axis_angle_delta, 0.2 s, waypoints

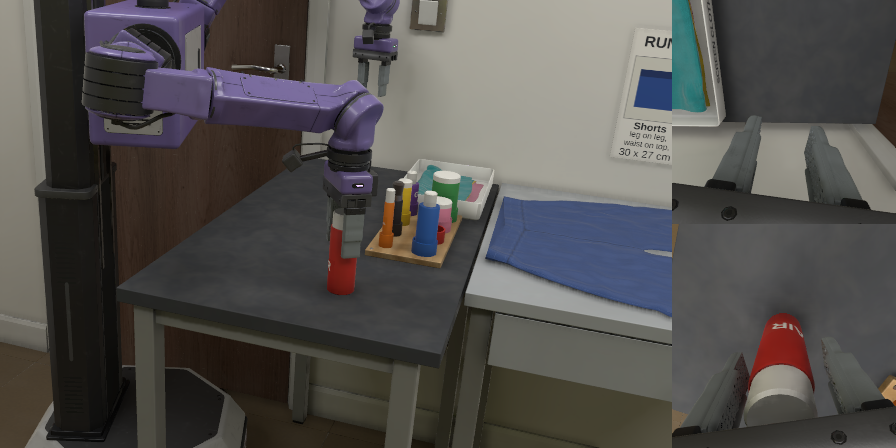R 434 -434 84, 0 0 -100, -29 96 0, 65. L 517 244 212, 0 0 -100, -88 47 0, 40. Base. Camera 368 -1539 517, 5 94 -34, 100 -2 7

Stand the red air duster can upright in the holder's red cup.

right position: 0.1 -0.1 0.0; gripper: 6.2
left position: 0.0 0.0 0.0
base: 0.0 0.0 0.0
